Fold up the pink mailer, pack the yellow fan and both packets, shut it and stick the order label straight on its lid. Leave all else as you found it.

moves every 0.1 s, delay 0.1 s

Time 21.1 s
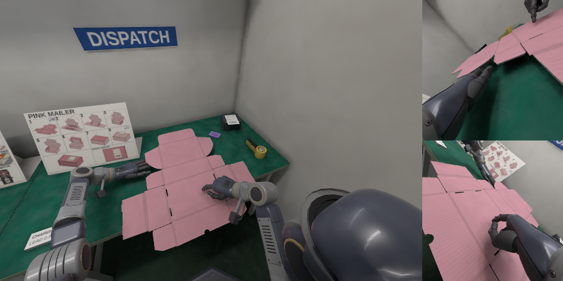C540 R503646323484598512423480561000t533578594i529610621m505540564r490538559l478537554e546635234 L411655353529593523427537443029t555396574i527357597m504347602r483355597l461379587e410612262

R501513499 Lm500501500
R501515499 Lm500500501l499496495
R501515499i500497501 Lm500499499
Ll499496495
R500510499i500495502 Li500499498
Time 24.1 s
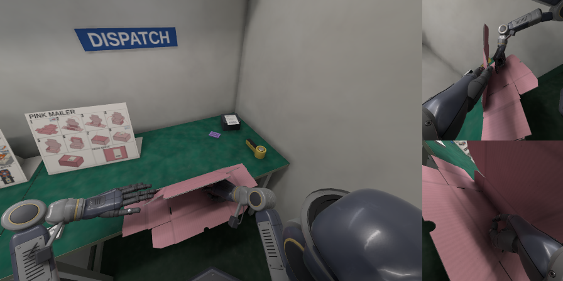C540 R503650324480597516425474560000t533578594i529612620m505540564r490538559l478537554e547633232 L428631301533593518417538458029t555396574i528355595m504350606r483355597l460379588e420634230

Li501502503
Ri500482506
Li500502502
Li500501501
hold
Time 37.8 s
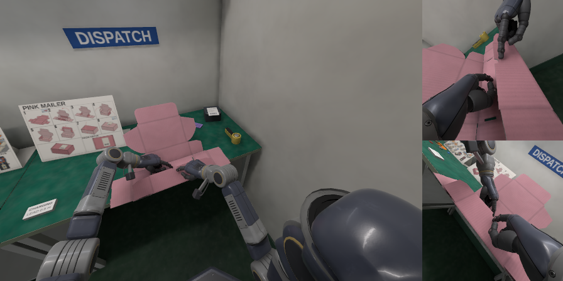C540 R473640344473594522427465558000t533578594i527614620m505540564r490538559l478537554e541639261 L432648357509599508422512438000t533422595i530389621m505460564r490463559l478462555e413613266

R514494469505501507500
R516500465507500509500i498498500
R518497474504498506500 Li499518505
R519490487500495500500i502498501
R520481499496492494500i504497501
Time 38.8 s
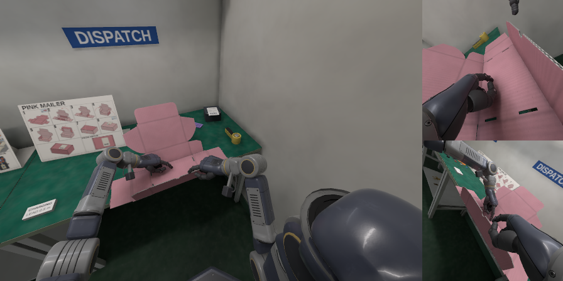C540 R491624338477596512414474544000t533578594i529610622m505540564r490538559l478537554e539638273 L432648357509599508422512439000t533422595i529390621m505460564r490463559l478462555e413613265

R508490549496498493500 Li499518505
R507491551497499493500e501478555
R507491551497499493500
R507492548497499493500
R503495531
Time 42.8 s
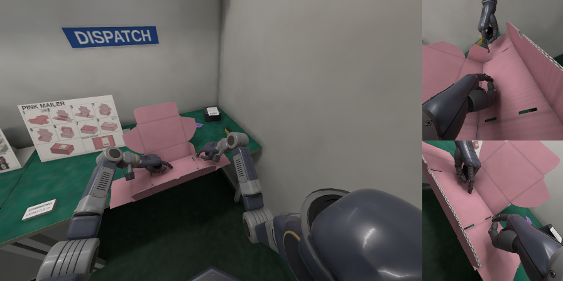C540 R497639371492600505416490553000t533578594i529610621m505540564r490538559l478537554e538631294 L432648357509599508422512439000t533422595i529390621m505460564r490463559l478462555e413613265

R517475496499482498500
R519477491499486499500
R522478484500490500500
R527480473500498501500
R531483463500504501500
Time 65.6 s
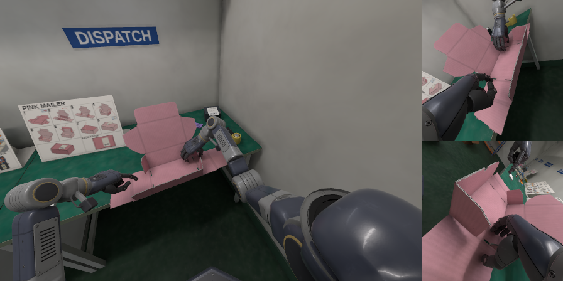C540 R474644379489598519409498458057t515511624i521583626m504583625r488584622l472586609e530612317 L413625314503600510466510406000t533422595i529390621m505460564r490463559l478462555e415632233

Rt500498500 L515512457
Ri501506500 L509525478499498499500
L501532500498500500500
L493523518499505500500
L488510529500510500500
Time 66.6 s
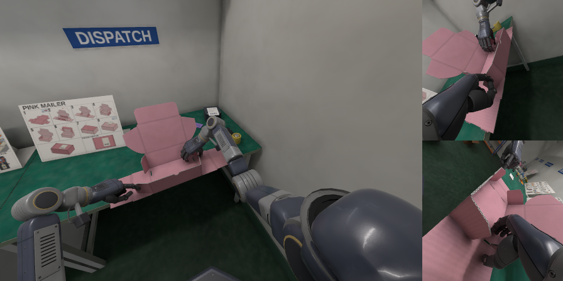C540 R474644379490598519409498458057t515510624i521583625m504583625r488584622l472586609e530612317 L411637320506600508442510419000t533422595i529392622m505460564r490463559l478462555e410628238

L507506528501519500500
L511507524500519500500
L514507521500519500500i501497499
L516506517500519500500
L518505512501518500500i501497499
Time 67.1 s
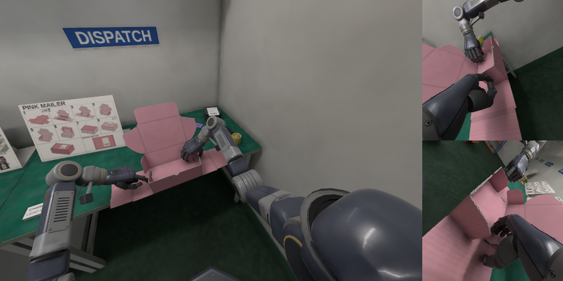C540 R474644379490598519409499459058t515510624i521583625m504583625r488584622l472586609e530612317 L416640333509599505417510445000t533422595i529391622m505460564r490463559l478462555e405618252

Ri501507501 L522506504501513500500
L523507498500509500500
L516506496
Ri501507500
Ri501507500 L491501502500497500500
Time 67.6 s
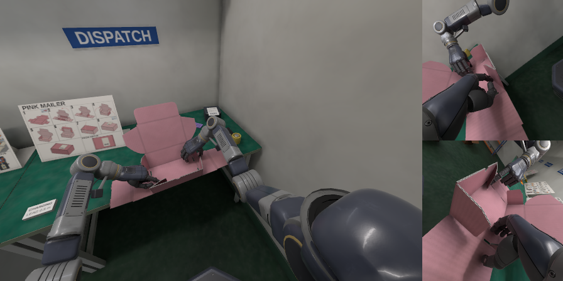C540 R474644379489598519409498458058t515510624i521583626m504583625r488584622l472586609e530612316 L426643334510599504408511462000t533422595i529389621m505460564r490463559l478462555e407618254

L479501504500493500500e492497497
L476501499500487500500
L478501491500483500500
L482501485500481500500i500501500
L486498482500481500500
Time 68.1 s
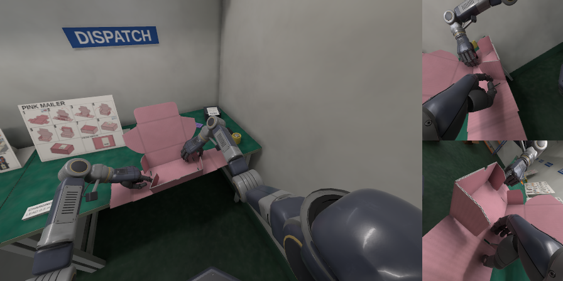C540 R474643379489598519409498458058t515510624i521583625m504583625r488584622l472586609e530612316 L416643332509599506418511443000t533422595i529389621m505460564r490463559l478462555e406622247

L492487476503482498500
L498478469506484495500
L502486464509482494500
L503500462511478494500
L505509462512477494500
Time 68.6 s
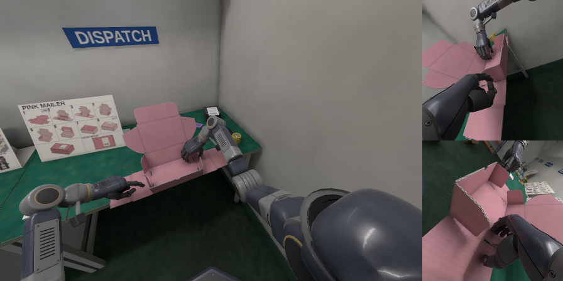C540 R474643379489598519409498458059t515510624i521583625m504583625r488584622l472586609e530612317 L413637317512597521444524420000t533422595i529390621m505460564r490463559l478462555e422635227

L506512463512477494500
L507513465512477494500
Ri502508500 L507513468511478494500
L504508480506486497500
Rt501498500 L501504493
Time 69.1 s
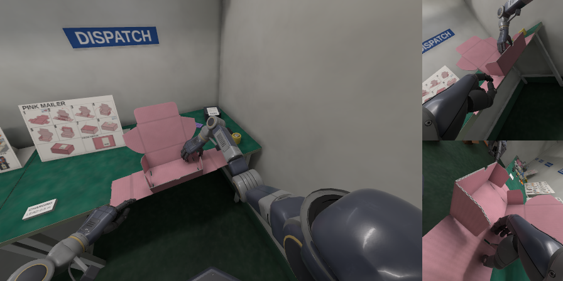C540 R473643379489598519409498458058t515510624i521584625m504583625r488584622l472586609e530612317 L416643299508588546485547413000t533422595i529390621m505460564r490463559l478462555e462636210

hold
Rt501498501
Ri502507501
hold
L500501502
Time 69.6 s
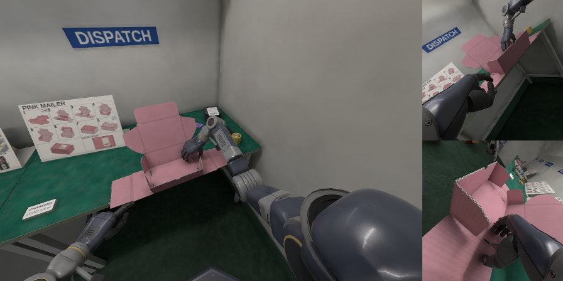C540 R474643379490598519409499459058t515510625i521584626m504583625r488584622l472586609e530612317 L416643299507588546486547413000t533422595i529390621m505460564r490463559l478462555e462636210

Ri501504500 L500501502
Rt500503500i500499500m500499500
Rt500509499i500495499m500497500
Rt501515498i500493499m500496499
Rt501514499
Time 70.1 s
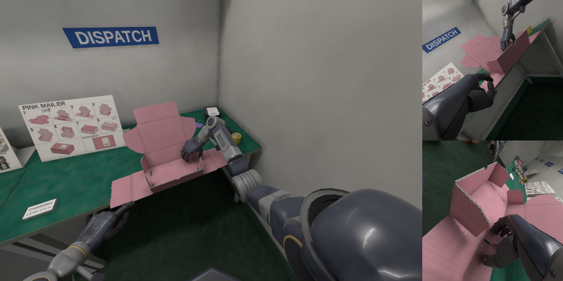C540 R474643379490598519409499459057t514510625i521583625m504582625r488584622l472586609e530612317 L416643299507588546485547413000t533422595i529390621m505460564r490463559l478462555e462636210

Rt502509499i500495500m499500500 L501500501501500499500
Rt502501500i500497501m500502501 L503501504503501499500
Rt502498500i500499501 L506503507506503499500
Rt502497500m500502500 L510504511510504499500e506497493
R502512500500500498500t502496501i501500501 L511506512514502499500e507496489
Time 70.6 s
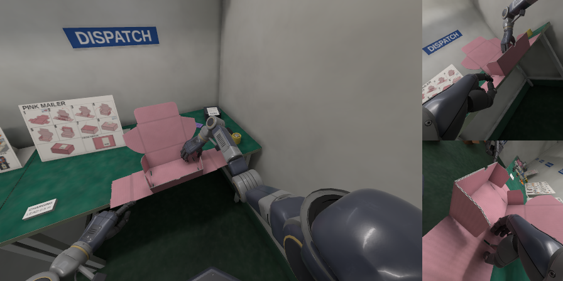C540 R473644379489598519409498458049t514517624i520581625m504581625r488584622l472586609e530612317 L418644301510585552484553417000t533422595i529390621m505460564r490463559l478462555e463636209

L509510511516500498500e508496486
Rt501495500i500501500 L505514508515497498500e507495484
Rt501495500 L499519503513493498500e506494481
L493525497510489498500e505494480
Rt501495501 L489529492506487498500e503495481
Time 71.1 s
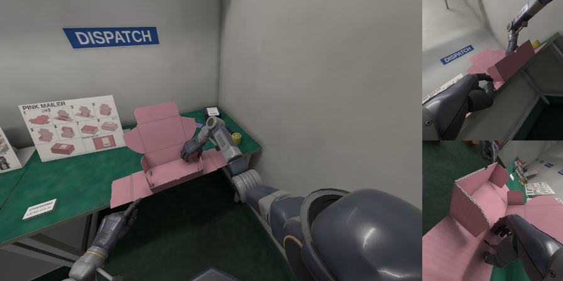C540 R473644379489598519409498458050t514517624i520581625m504582625r488584622l472586609e530612317 L420651306509568573490573432000t533422595i529390621m505460564r490463559l478462555e467633200

Ri501501501m500501500 L487531489502487499500e500495483
Rt501494501 L487529488500489500500e499495485
L489523489498491500500e499496489
L493515492498495500500e500498493
L497506497499498500500e500499497
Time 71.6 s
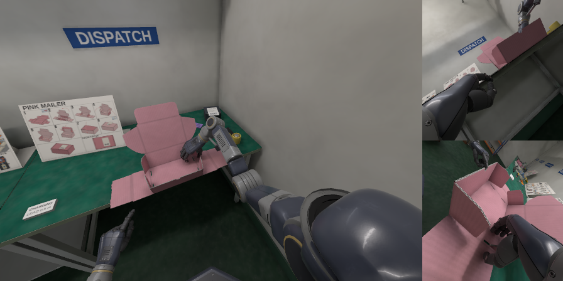C540 R473644379489598519409498458051t514517624i521581625m504583625r488584622l472586609e530612317 L413665300495567574505574433000t533422595i529390621m505460564r490463559l478462555e466631193

hold
hold
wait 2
Lt500505506i499501501m500501503
Lt498524521i496502502m500502519r500504508l500500502
Lt491561532i494506504m499478551r499496539l501504522
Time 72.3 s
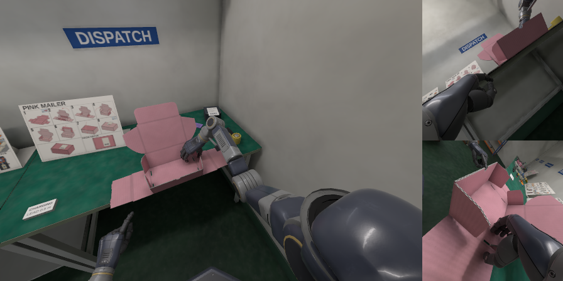C540 R473644379489598519409498458051t514516624i521581625m504583625r488584622l472586609e530612317 L413666300494567574506574433000t533425598i529390621m505460565r490463559l478462555e466631193

Lt488574524i493506503m499446557r497457562l498484548
Lt487561509i496503501m499435539r497428551l494446549
Lt489538496i498500500l491433526
Lt493519496m500478500l497452502
Lr500489498
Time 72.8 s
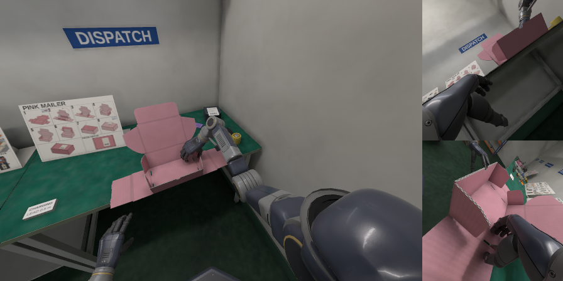C540 R473644379489598519409498458051t514516624i521581625m504583625r488584622l472586609e530612317 L413666300494567574506574433095t517506625i521394624m504399625r487399623l472409608e466631193

Ll501492496
L499500501500499500500l500495497
L491500509503495501500
L482500518506489501500
L478497521507487501500
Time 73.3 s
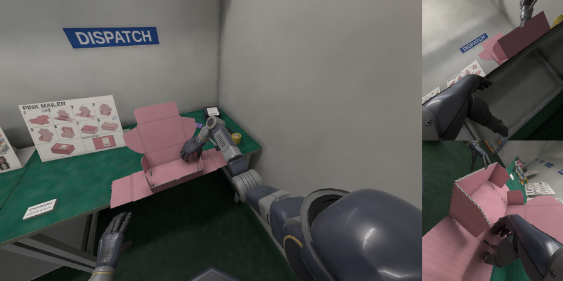C540 R473644379489598519409498458051t514516624i521581625m504583625r488584622l472586609e530612317 L410665302490564576509576436096t515512623i521394624m504394625r487393622l473399604e466632196

L480491518506489501500
L487477511503493501500
L496462504501498501500
L502455502500502501500m500499500
L506455504500504500500
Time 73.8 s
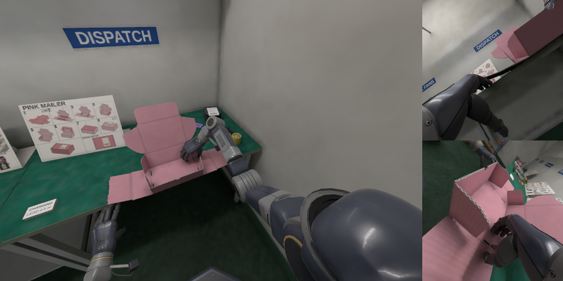C540 R473644379489598519409498458051t514516624i521581625m504583625r488584622l472586609e530612317 L403653308479559578515581443096t515512623i521394624m504395625r487393622l473399604e465633197

L510456507498506499500
L514457511496507499500
L519459514494507499500
L523463517493506499500
L526468519492506499500
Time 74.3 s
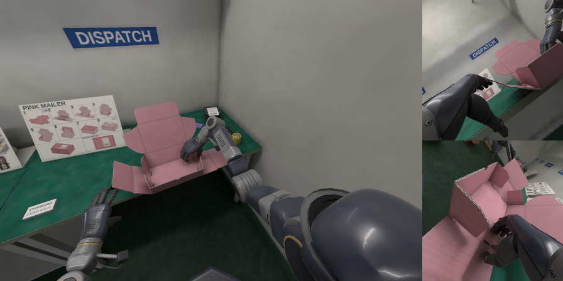C540 R473644379489598519409498458051t514516624i521581625m504583625r488584622l472586609e530612317 L410630314489564576509576436096t515512623i521395625m504394625r487393622l473398604e458635198

L529473520492506499500
L530479520493505499500i500498499
L530485520494505499500
L529492519498504499500
L527497518501502500500
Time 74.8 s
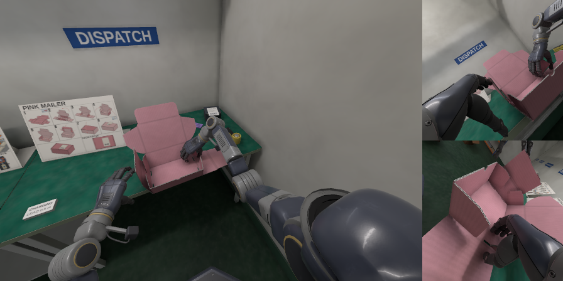C540 R473644379489598519409498458051t514516624i521581625m504583625r488584622l472586609e530612317 L426618324497573568503568427096t515512623i520394624m504393625r487393622l473398604e448638208

L525503516501500500500i501499500
L524508514498499500500t500499500i501500500m500501500r500501500
L518510511497498500500
L510508509497497500500t500499501i501502501r500501500l499498499
L506507508497496500500i501503501m500501500
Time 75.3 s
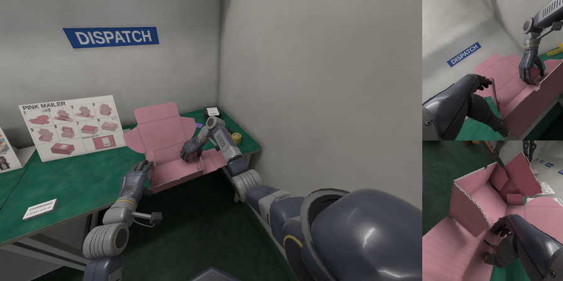C540 R473644379489598519409498458051t514516624i521581625m504583625r488584622l472586609e530612317 L438621331496574567505567426096t515512623i521393623m504394625r487394622l472398603e445639211

L505506508498496500500t500496501i501506502m500503500r500503500l500501501
L503505507500499500500t500495501i500507502m500501500r500504500
L501504506501502500500t500489503i500509503m500502501r500507500l500505503
L499504505502503501500t501479504i500514503m500505501
L499504505503503501500t501466503i500520503m500509501
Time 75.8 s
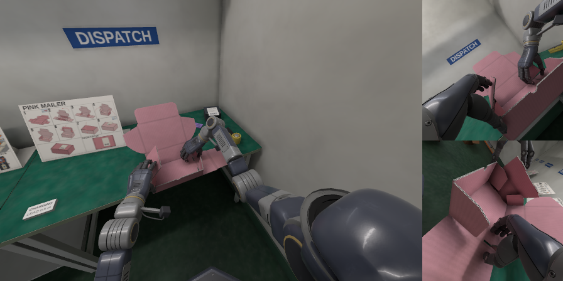C540 R473644379489598519409498458051t514516624i521581625m504583625r488584622l472586609e530612317 L439623334495574567506567426094t515506625i520398625m504396626r487400622l472400605e445639212

L499505506503503500500t502462500i500521502m500510500
L499503506503503500500t501476499i500513501m500505500r500501500l501501500
L499502504t500490498i500506500r500503500l501502501
Lt500498498i501502499r500504500l500503501
Lt500504499i501499499m500498500r500504500
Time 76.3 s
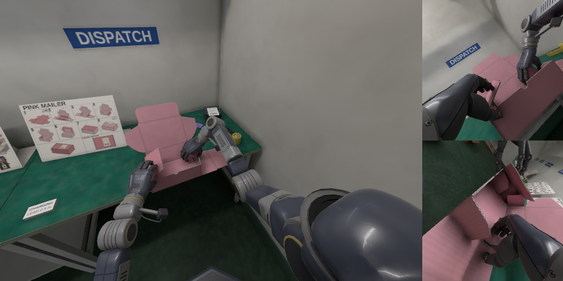C540 R473644379490598519409499458051t514516624i520581625m504583625r488584622l472586609e530612317 L439624336497571570503570429058t515483627i520413628m504406626r487404622l472403606e445639212

Lt500509499i501497499m500498499r500504500l500503501
Rt501495500 Lt500507499i501498499m500500499r500505500l500504502
R504507500499501498500r500499500l500499500
R505500502t501499500i501497500m500497500r500497500l500495500 Lt500511499i501495499m500502500r500497500l500499500
R504495502500501498500m500495500r500495500l500495500 Li501494499r500496500l500497499
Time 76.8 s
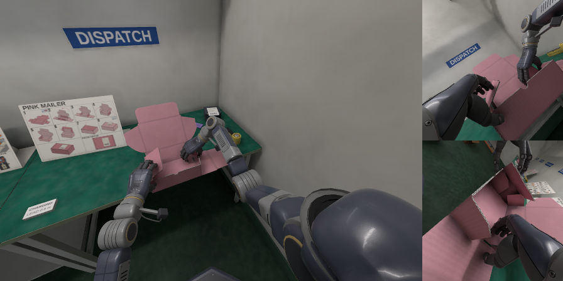C540 R474644379490598519409499459055t515513624i520583625m504583625r488584622l472586609e530612317 L439624336497571570503570429068t515491625i520411626m504405625r487410622l472408608e445639211

R503493501t500501500i500499500m500500501
R502494499501501500500t501512499i500496500m500498500 Li501497500
Rt501520497i500492499m500496499
Rt500504500i500497500m500497500
Rt499492501i500502500 L500500499i501501501
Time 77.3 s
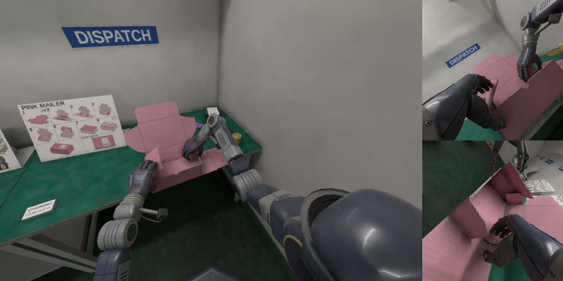C540 R475642379491598519408500460034t516527623i521574625m504578625r488579622l472581609e531612316 L439624335497571570503570429081t515500625i521403625m504406625r487406622l472405607e445639211

Li501502501
R500499499t500494501i500501501m500499500r500498500l500498500 Li501503501
R499501499t500494500i500503500m500503500r500502500l500502500 Li501503500
R498505498t500499500i500500501m500501500r499500500l500501500 Li500503500
R499503499t500499500i500500499l500500501 Li500504500
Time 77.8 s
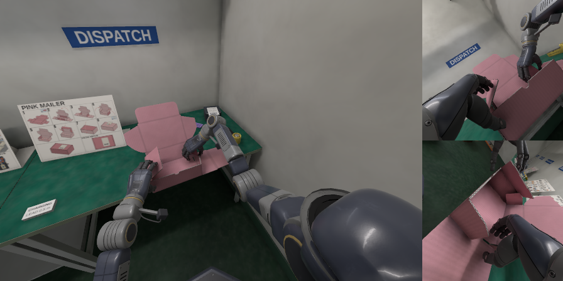C540 R475642379491598519408500460049t515515624i521579625m504579625r488579622l472582609e530612316 L439624335497571570503570429080t515500625i521404625m504406625r487406622l472405607e445639210

R501496500t500501500i500499500m500499500r500499500l500498500 Li500504500
R503490500t500504500i500498500m500499500r500496500l500496500 Li500504500
R503490500t501513498i500494499m500497499r501494500l500494500 Li500504500
R503491501t500505500i500495500m500495500l500495500
R503492501t500503500i500495500m500495500r500496500l500496500
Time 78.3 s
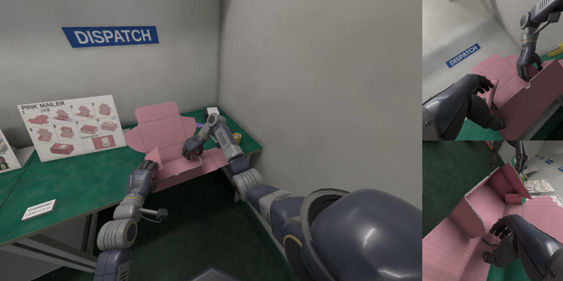C540 R475640379491598519408500460039t515522624i521575625m504577625r488575622l473577609e531611317 L439624335497571570503570429080t515500625i521406625m504406625r487406622l472405607e445639210

R503492500t500501501i500497501m500496501r500495500l500495500 Li501504501
R503492500i500496500m500495500r500495500
R503491500t500504500i500495500m500495500r500494500l500495500
R503491500t500504500i500495500m500494500
R502494500t500504499i500498499m500499499
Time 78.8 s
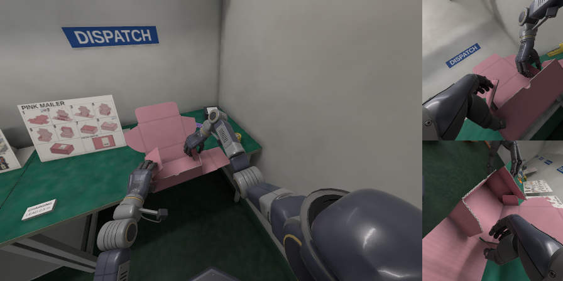C540 R477635380492598519408500460029t515525624i521568625m504569625r488567622l473570609e531609318 L439624335497571570503570429079t515500625i521406625m504406625r487406622l472405607e445639210

Rt501513497i500493499m500497499l500499500
Rt500503499i500498499 Li500504501
R500499499t500508498i500495499m500496499r500495500l500494500
Rt499499502i500498501m500496501r500494500l500495500
Rt499499502i500499501r500494500l500495500
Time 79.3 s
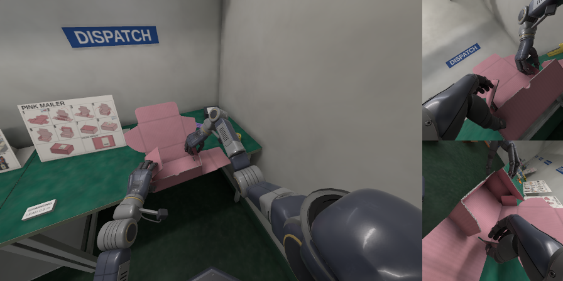C540 R477635380492598519408500460014t516534622i521562624m504565624r488564622l473566609e531609318 L439624335497571570503570429079t515500625i521406626m504406625r487406622l472405607e445639210

Rt499499502i500498501m500497501r500494500l500495500
Rt500503500i500496500m500495500r500494500l500495500 Li500503500
Rt500505500i500495500m500495500r500494500l500495500
Rt500505500i500495500m500495500r500494500l500495500
Rt500499500i500495500m500495500r500499499l500495500
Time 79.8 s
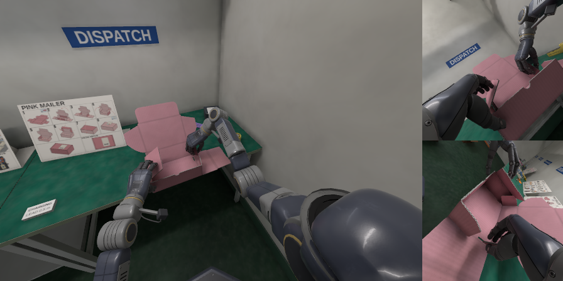C540 R477634380492598519408500460008t515535625i521558625m504558626r487556622l473558609e531609318 L439624335497571570503570429079t515500625i521406625m504406625r487406622l472405607e445639210

Rt500499500i500495500m500495500l500495500
Rt500500499i500495500m500494500 Li500503500
Rt501511497i500497498m500499499r500498499l500499500
Rt502523492i499492496m500497497l500498499
Rt504532486i499488493m501495495r501497499l500497499
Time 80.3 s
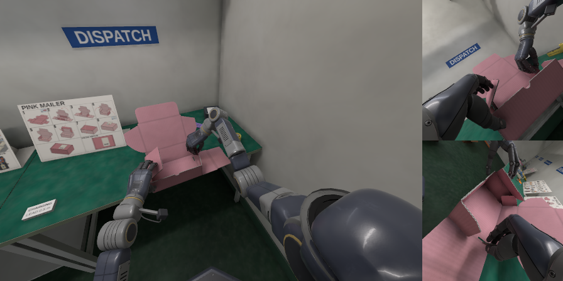C540 R477634380492598519408500460001t515535624i521550624m504553625r487555621l472555610e531609318 L439624335497571570503570429079t515500625i521407625m504406625r487406622l472405607e445639210

Ri499488494m501492496r501495498l501496499
R501500499i499487494m501492496
R501503495i499486493m500492496l502496499
R501506491
R501509489t503526488 Li500502501
